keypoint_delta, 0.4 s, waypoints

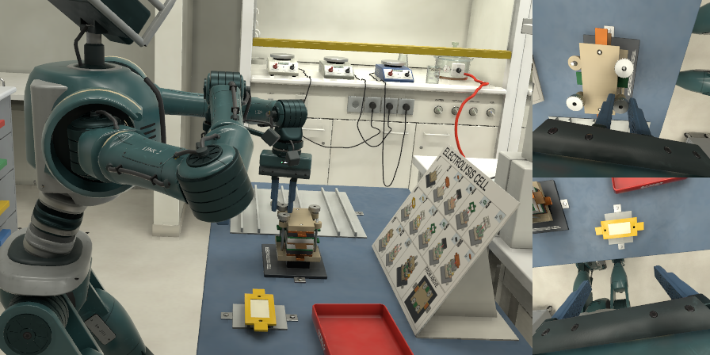R -61 402 1147, -1 100 0, 16 0 -99, 110. L 63 496 1434, -1 100 -1, -99 -1 11, 24. Base. Camera 619, 2 29 96, 100 -5 0

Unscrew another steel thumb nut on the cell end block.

R501500500499501500499501500 L503500501528500493479500511 B500500500
